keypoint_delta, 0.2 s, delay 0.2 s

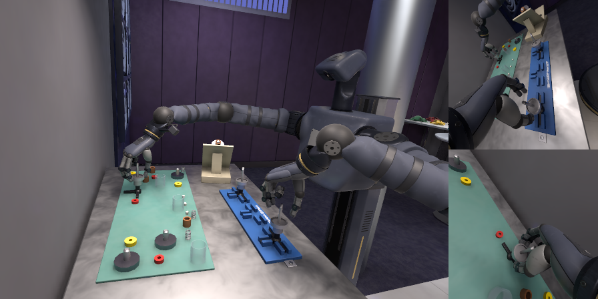R -270 351 837, 0 100 0, -74 0 -67, 40, tips 15 18 124, 24 73 126, 6 74 125, -10 40 66, -21 39 59. L 168 306 599, 0 100 0, 72 0 -70, 50, tips 15 -14 125, 24 -79 126, 6 -79 125, -10 -40 62, -22 -40 56. Base. Camera 1281, 2 27 96, 100 -8 0

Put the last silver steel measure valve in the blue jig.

R500500500487500488512500510t501510499i499494499m500496500r500500499l500500498 L465470496496500511504500488t500495500i499505500m500504500r500500504l500501504 B500500500
